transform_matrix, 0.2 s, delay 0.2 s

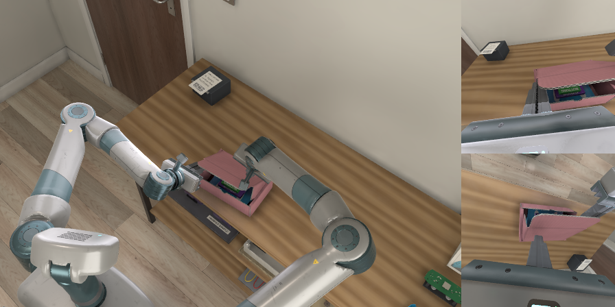R 643 -24 175, 26 27 -93, -2 96 28, 0. L 619 144 108, 82 0 -58, 0 -100 -1, 2. Base. Camera -23 -432 1362, 47 34 -81, 58 -82 -1
right matrix: -0.966 -0.021 0.259 0.643 0.053 0.960 0.274 -0.024 -0.254 0.279 -0.926 0.175; gripper: 0.000
left matrix: 0.578 -0.005 0.816 0.619 -0.012 -1.000 0.003 0.144 0.816 -0.012 -0.578 0.108; gripper: 0.002
base: 0.000 0.000 0.000

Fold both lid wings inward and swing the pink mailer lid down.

right matrix: -1.000 0.015 0.010 0.643 0.018 0.905 0.425 0.042 -0.003 0.425 -0.905 0.152; gripper: 0.002
left matrix: 0.585 -0.004 0.811 0.616 -0.008 -1.000 0.000 0.145 0.811 -0.007 -0.585 0.110; gripper: 0.013
